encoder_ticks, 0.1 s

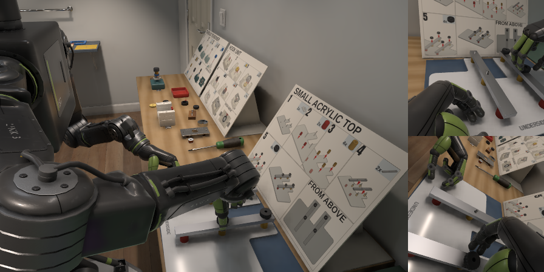R joints 81 69 -99 101 115 -48 -57, 430 -264 61, 1 0 -100, 26 97 0, 32, tips 14 24 124, 24 70 126, 6 71 126, -10 41 60, -22 40 55. L joints -1 13 -47 124 1 -58 68, 327 -90 28, 0 -71 -71, -100 1 -1, 20, tips 15 -29 124, 24 -64 125, 6 -65 125, -10 -40 67, -21 -39 60. Torso joints 408. Base. Camera 271 -755 544, 21 86 -47, 97 -23 0
2965,2828,926,3198,3352,1500,1396,32,14,24,124,24,70,126,6,71,126,-10,41,60,-22,40,55,2041,2196,1509,3461,2059,1385,2819,20,15,-29,124,24,-64,125,6,-65,125,-10,-40,67,-21,-39,60,408,0,0,2048

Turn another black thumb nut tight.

2941,2754,972,3086,3436,1317,1123,32,15,24,124,24,70,126,6,71,126,-10,41,62,-21,39,57,2040,2197,1509,3452,2064,1385,2819,23,15,-29,124,24,-64,125,5,-69,128,-10,-40,66,-21,-39,60,408,0,0,2048
